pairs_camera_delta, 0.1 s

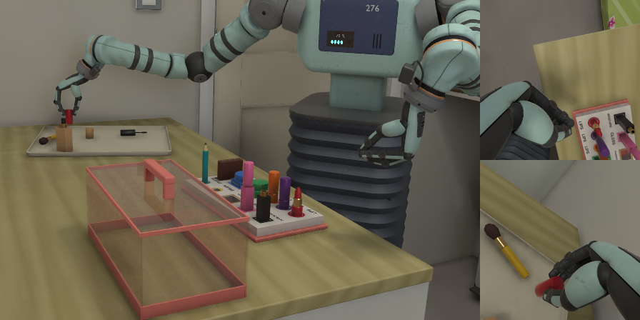R -481 -137 1616, -4 96 27, -100 -5 4, 15, tips 13 25 105, 20 52 105, 6 53 105. L 207 -11 947, -80 32 50, -39 -92 -4, 0, tips 10 -34 103, 18 -38 104, 3 -42 105. Base. Camera 1195, 4 -96 -27

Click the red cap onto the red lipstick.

R: position x=+37 y=+7 z=-40 rotation rx=+0.2 ry=-4.8 rz=-1.6 grip=-14 thumb thumb_x=+1 thumb_y=+7 thumb_z=-2 index index_x=-1 index_y=-3 index_z=-1 middle middle_x=-1 middle_y=-3 middle_z=-1 | L: position x=+0 y=+0 z=+0 rotation rx=+0.1 ry=+0.0 rz=+0.0 thumb thumb_x=+1 thumb_y=-2 thumb_z=-1 index index_x=+1 index_y=-2 index_z=+0 middle middle_x=+0 middle_y=+1 middle_z=-1 | base forward=+0 left=+0 turn_left=+0.0
